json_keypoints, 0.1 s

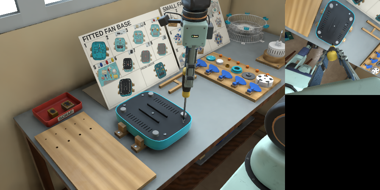R 370 -127 1023, 0 0 -100, 66 -75 0, 31. Base. Camera -25 461 1469, 57 -57 -59, -71 -70 -1
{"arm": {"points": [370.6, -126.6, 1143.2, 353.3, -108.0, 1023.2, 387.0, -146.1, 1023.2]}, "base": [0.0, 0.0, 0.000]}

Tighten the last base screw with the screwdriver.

{"arm": {"points": [371.5, -126.0, 1141.2, 366.6, -105.6, 1021.2, 375.1, -146.8, 1021.2]}, "base": [0.0, 0.1, 0.000]}
